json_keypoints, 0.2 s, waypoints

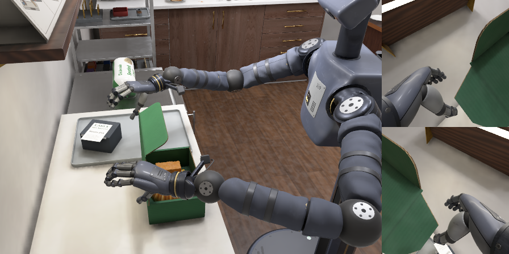R 754 6 219, 56 43 -71, 56 43 71, 80, tips 15 -1 124, 21 94 125, 4 94 125, -13 95 122, -28 94 107. L 672 386 222, 69 -16 -71, -69 16 -71, 80, tips 15 1 124, 21 -94 125, 4 -95 125, -12 -95 121, -27 -94 107. Base. Camera 498 1046 833, 2 -84 -54, -100 -3 1
{"right": {"points": [686.3, -44.9, 303.8, 725.4, -14.9, 183.6, 781.8, 27.8, 254.0], "thumb": [14.6, -0.8, 124.1], "index": [20.6, 94.3, 125.1], "middle": [3.6, 93.7, 124.9], "ring": [-12.7, 94.8, 121.6], "little": [-27.7, 94.3, 107.3]}, "left": {"points": [589.5, 404.6, 306.6, 637.4, 393.5, 186.2, 706.7, 377.8, 257.0], "thumb": [14.9, 0.9, 124.5], "index": [21.0, -94.3, 125.2], "middle": [4.4, -94.5, 125.4], "ring": [-12.3, -95.4, 121.4], "little": [-27.1, -94.4, 107.2]}, "base": [0.0, 0.0, 0.000]}

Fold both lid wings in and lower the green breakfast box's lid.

{"right": {"points": [682.1, -33.4, 303.6, 721.3, -3.4, 183.4, 777.7, 39.3, 253.8], "index": [20.5, 94.5, 125.0], "middle": [3.6, 93.9, 124.9], "ring": [-12.6, 95.3, 121.6], "little": [-27.9, 95.3, 107.2]}, "left": {"points": [589.5, 393.3, 306.3, 637.4, 382.2, 185.9, 706.8, 366.4, 256.8], "thumb": [15.0, 1.4, 124.3], "index": [21.0, -94.2, 125.2], "ring": [-12.3, -95.2, 121.4], "little": [-27.4, -95.3, 107.1]}}
